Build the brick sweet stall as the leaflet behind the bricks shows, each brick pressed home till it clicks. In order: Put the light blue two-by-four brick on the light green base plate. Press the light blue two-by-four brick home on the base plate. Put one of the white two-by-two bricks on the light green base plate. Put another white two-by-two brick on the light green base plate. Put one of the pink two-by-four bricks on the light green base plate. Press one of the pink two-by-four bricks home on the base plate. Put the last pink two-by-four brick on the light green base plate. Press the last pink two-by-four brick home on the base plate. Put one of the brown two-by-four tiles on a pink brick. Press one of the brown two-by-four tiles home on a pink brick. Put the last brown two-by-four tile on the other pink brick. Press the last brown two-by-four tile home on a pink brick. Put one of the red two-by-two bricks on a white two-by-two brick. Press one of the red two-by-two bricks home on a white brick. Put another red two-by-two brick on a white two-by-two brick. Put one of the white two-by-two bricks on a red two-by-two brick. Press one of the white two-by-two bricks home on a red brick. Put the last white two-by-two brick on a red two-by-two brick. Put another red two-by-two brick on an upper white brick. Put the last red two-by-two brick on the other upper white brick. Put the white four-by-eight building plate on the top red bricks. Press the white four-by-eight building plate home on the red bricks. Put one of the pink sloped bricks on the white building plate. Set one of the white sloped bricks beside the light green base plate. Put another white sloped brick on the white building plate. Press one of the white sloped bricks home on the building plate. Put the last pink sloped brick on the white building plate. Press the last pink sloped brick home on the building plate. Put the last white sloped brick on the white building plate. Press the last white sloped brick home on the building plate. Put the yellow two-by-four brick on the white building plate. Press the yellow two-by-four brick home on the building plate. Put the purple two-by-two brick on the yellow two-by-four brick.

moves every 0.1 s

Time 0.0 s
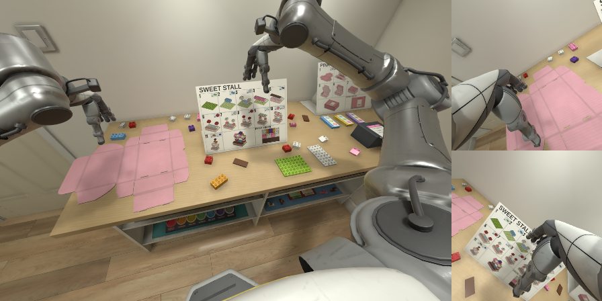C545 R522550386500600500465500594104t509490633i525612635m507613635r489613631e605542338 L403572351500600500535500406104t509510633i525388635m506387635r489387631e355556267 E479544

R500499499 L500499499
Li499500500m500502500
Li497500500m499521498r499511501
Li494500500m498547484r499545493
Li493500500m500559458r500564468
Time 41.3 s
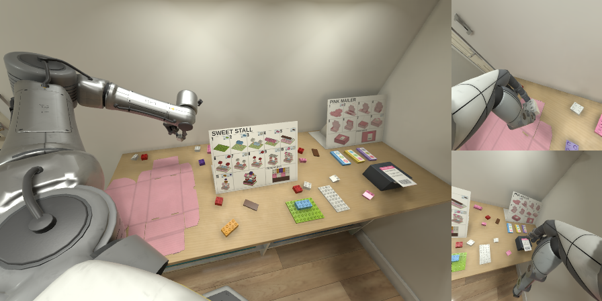C542 R630551312500600500548500588104t509490633i525612635m507613635r489613631e648543217 L441610405504599510591500458000t517462631i519443632m507451568r489453560e394529343 E529541

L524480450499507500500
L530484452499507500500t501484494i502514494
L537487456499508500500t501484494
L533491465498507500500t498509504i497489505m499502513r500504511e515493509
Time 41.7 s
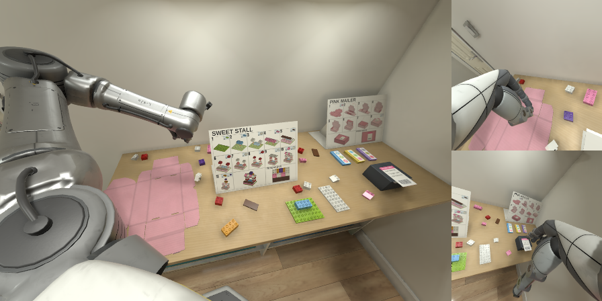C542 R630551312500600500548500588104t509490633i525612635m507613635r489613631e648544218 L454603386505599510586501449000t517458631i519447631m507451568r489453560e393526341 E529541

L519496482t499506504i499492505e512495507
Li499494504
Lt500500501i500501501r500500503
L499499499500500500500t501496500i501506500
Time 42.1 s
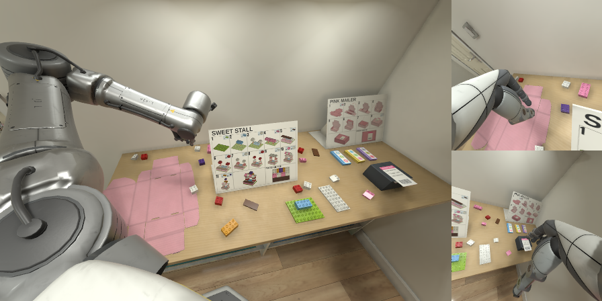C542 R630551312500600500548500588104t509490633i525612635m507613635r489613631e648543217 L456603384505600508585500448000t516464634i518441636m506453580r489457571e395524342 E529541

Lt501494500i500505500
L500501498500501500500t500501500i499494500
L500505495500503500500t499506500i498489500
L501511492499506501500t498510500i498482501
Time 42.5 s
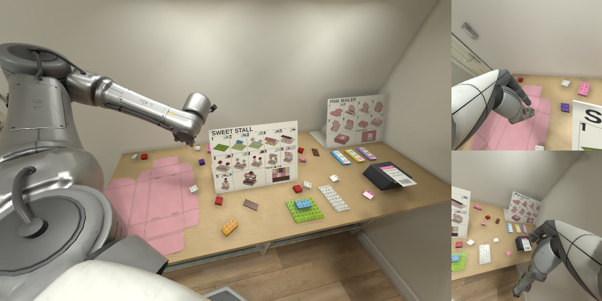C542 R630551312500600500548500588104t509490633i525612635m507613635r489613631e648543217 L456604383505600508584500445003t516464634i517437636m506453581r489457571e395525342 E529541

L502517488498509501500t498511500i499486500
L503525486498511501500t498511500i499488500
L503534483498513501500t498511500i500490499
L504541481498514501500t499509499i500491499
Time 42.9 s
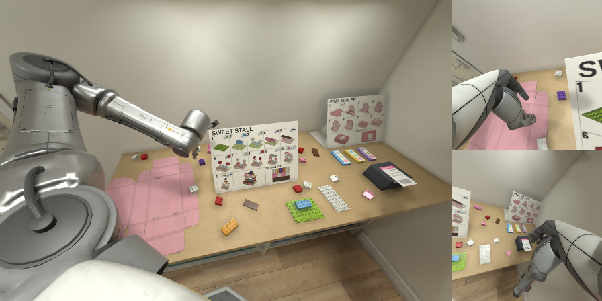C542 R630551312500600500548500588104t509490633i525612635m507613635r489613631e648543218 L458616377504600504573500432024t514477634i516421636m506453581r489457571e394529344 E529541

L504545481498513501500t499506500e508521510
L503544480499512501500
L502540478499512502500t500501500
L500534476499512502500
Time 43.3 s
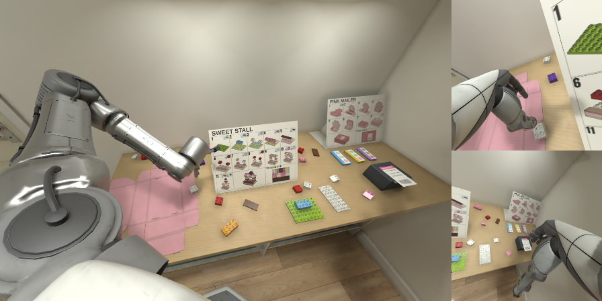C542 R630551312500600500548500588104t509490633i525612635m507613635r489613631e648543217 L459634368501600502560501420030t513481634i516417635m506453581r489457571e397539347 E529541

L499527477498512501500
L498520479499510500500e504507503
L499515483499508500500e522484511
L499509488499505501500e532471515
